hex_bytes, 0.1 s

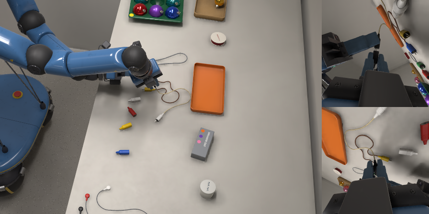R 65 1326 1115, 30 90 33, -86 40 -32, 12. L 32 1309 1150, 100 -3 -2, 4 68 74, 13. Camera 1398, 6 79 61, 100 -7 0

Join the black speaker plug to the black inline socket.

7E48017E8800800800FFF800800800800800800FF1
